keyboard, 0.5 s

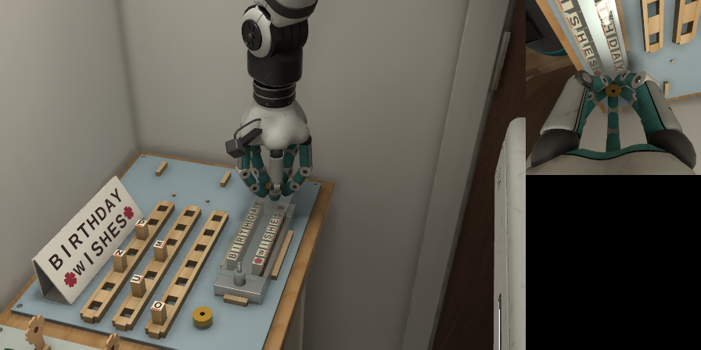R 17 536 753, 1 100 0, -5 0 100, 19, tips 0 -18 146, 17 -6 147, 11 14 146, -11 14 147, -17 -5 147. Base. Camera 597, 0 57 82, 100 0 0

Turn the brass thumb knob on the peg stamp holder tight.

> e56 x15 little -1 -1 1
